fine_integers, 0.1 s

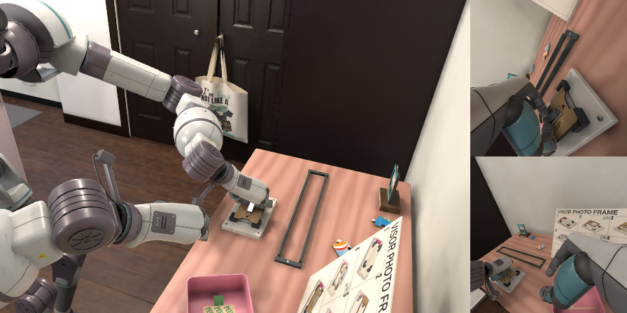R 680 -251 243, -9 66 -74, 99 12 -1, 10, tips 21 36 153, 23 79 155, 9 54 92. L 764 114 28, 5 56 -82, -100 4 -3, 1, tips 24 -42 133, 27 -72 135, 9 -55 85. Base. Camera 878 -798 776, -16 83 -54, 97 22 4
67982,-25124,24264,-16693,-18798,-6322,1001,2089,3634,15280,2322,7942,15452,874,5409,9246,76430,11414,2818,-18310,18948,5301,122,2402,-4154,13327,2698,-7162,13512,884,-5471,8458,0,0,0

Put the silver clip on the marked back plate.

67986,-25127,24253,-16693,-18799,-6324,1010,2078,3634,15275,2280,7959,15478,872,5404,9251,76442,11420,2822,-18307,18952,5298,0,2452,-4204,13327,2705,-6999,13434,884,-5473,8474,4,6,-1
